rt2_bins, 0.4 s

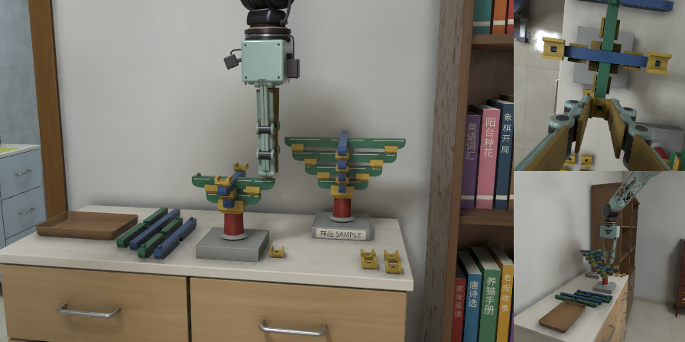R 771 -495 190, 1 0 -100, 100 -1 1, 27. Camera -260 -678 378, 96 19 -19, 20 -98 -1

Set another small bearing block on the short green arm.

0 128 128 125 128 128 128 255
